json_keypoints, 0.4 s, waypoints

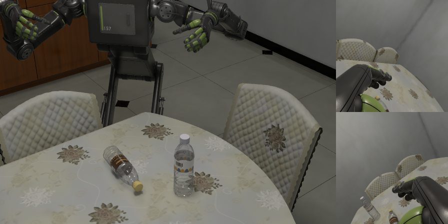R 524 -169 429, 3 93 -35, 99 1 12, 96, tips 15 -12 123, 21 106 124, 4 106 125, -13 107 122, -28 104 102. L 486 337 407, 46 -83 -32, -88 -47 -6, 96, tips 15 12 123, 21 -106 124, 4 -106 125, -13 -107 122, -28 -104 102. Camera 2057 517 1079, -84 -12 -53, -15 99 1
{"right": {"points": [520.1, -281.5, 471.7, 466.7, -169.9, 422.2, 581.8, -168.7, 436.5], "thumb": [14.9, -12.0, 123.1], "index": [21.1, 105.6, 124.2], "middle": [3.9, 106.3, 125.3], "ring": [-12.5, 106.7, 121.6], "little": [-28.1, 104.3, 102.2]}, "left": {"points": [430.9, 436.4, 445.0, 434.5, 309.7, 403.5, 537.0, 363.7, 409.9], "thumb": [15.1, 12.0, 123.1], "index": [21.1, -105.7, 124.2], "middle": [4.0, -106.2, 125.3], "ring": [-12.5, -106.9, 121.5], "little": [-28.1, -104.4, 102.2]}}

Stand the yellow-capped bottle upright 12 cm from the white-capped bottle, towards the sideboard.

{"right": {"points": [520.2, -281.8, 471.4, 466.8, -170.2, 421.9, 581.9, -169.0, 436.4]}, "left": {"points": [547.5, 362.0, 374.1, 528.5, 252.9, 299.9, 638.6, 276.3, 328.1]}}
